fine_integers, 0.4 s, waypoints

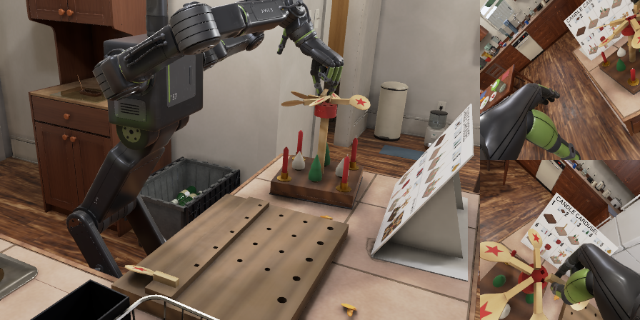R 531 0 283, 1 2 -100, 100 5 1, 1, tips 15 34 124, 16 56 126, 6 45 63, -10 43 56, -22 41 51. L 340 341 321, 0 0 -100, -100 0 0, 96, tips 15 12 123, 21 -106 124, 4 -106 125, -13 -107 122, -28 -104 102. Base. Camera 813 -1186 563, -37 85 -37, 91 41 3
53113,-43,28347,-21644,-22743,-322,126,1488,3403,12420,1607,5567,12556,638,4491,6281,-1044,4256,5577,-2191,4137,5126,34019,34058,32054,22209,-22180,-25,9600,1504,1198,12309,2109,-10565,12424,399,-10620,12530,-1253,-10688,12155,-2814,-10437,10222,0,0,0

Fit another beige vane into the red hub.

53065,188,27723,-21643,-22749,-315,48,1621,4725,11934,1836,4255,12049,635,4492,6272,-977,4176,5670,-2147,4133,5122,34022,34044,32059,22218,-22192,-35,9600,1504,1198,12309,2109,-10565,12424,399,-10619,12530,-1253,-10688,12155,-2814,-10437,10222,-34,-16,-1
